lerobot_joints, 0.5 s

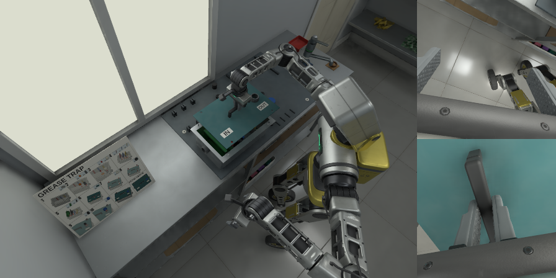R joints 102 44 -91 97 99 -102 2, 448 -213 252, -7 -8 -99, 78 -62 0, 16. L joints -13 112 20 124 111 -65 14, 382 291 263, 24 -19 -95, -43 -90 7, 110. Torso joints 468. Base. Camera 458 563 1219, 9 -50 -86, -98 -19 1
{"right_j1.pos": 101.6, "right_j2.pos": 43.6, "right_j3.pos": -91.1, "right_j4.pos": 96.6, "right_j5.pos": 99.4, "right_j6.pos": -102.0, "right_j7.pos": 2.0, "right_grip.pos": 14, "left_j1.pos": -13.4, "left_j2.pos": 112.0, "left_j3.pos": 19.9, "left_j4.pos": 123.7, "left_j5.pos": 110.7, "left_j6.pos": -64.6, "left_j7.pos": 13.8, "left_grip.pos": 100, "t1.pos": 467.7, "forward.pos": 0.0, "left.pos": 0.0, "turn_left.pos": 0.0}

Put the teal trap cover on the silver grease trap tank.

{"right_j1.pos": 100.6, "right_j2.pos": 36.0, "right_j3.pos": -91.6, "right_j4.pos": 93.9, "right_j5.pos": 99.7, "right_j6.pos": -99.9, "right_j7.pos": 6.5, "right_grip.pos": 6, "left_j1.pos": -13.1, "left_j2.pos": 111.7, "left_j3.pos": 19.7, "left_j4.pos": 123.8, "left_j5.pos": 110.5, "left_j6.pos": -64.7, "left_j7.pos": 13.8, "left_grip.pos": 100, "t1.pos": 467.8, "forward.pos": 0.0, "left.pos": -0.1, "turn_left.pos": 0.0}
